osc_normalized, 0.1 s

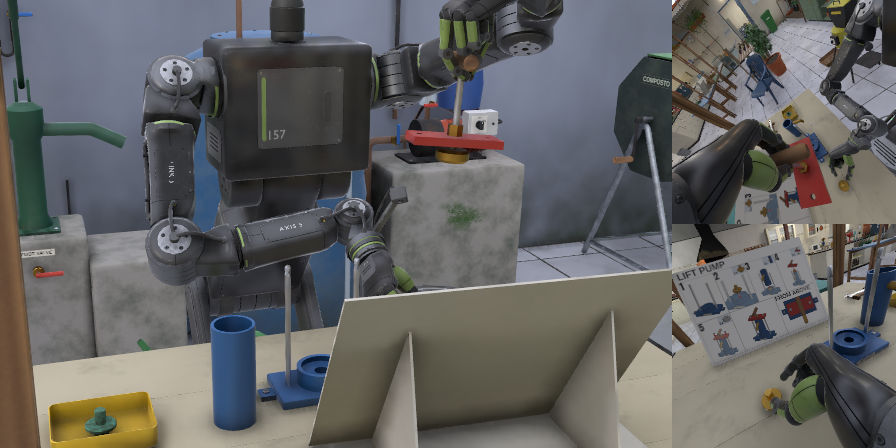R 492 69 60, 53 57 -63, 74 -68 1, 16, tips 15 25 124, 15 68 126, 6 44 74, -10 40 66, -22 39 59. L 518 95 446, -1 0 -100, 4 100 0, 0, tips 15 -41 123, 24 -53 124, 5 -50 123, -10 -43 56, -22 -42 51. Base. Camera 1591 -519 612, -89 35 -30, 36 93 1

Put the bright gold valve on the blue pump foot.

[0.024, 0.030, -0.033, 0.000, 0.000, 0.000, 0.67, 0.000, 0.000, 0.000, 0.000, 0.000, 0.000, 0.000, 0.000, 0.000, 0.000, 0.000, 0.000, 0.000, 0.000, 0.000, 0.000, 0.000, 0.000, 0.000, 0.000, 0.000, 1.00, 0.000, 0.000, 0.000, 0.000, 0.000, 0.000, 0.000, 0.000, 0.000, 0.000, 0.000, 0.000, 0.000, 0.000, 0.000, 0.000, 0.000, 0.000]
